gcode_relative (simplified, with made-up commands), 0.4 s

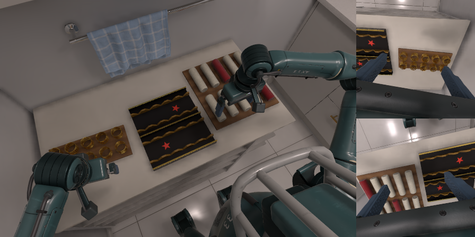R 391 -144 302, 0 0 -100, 0 100 0, 110. L 371 325 310, 18 1 -98, 19 98 5, 110. Base. Camera 168 171 893, 40 -20 -90, -44 -90 0

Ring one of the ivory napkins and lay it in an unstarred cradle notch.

T2 G91 G1 X1.5 Y72.7 Z-24.9 A4.4 B-4.8 C-16.1 S110.0
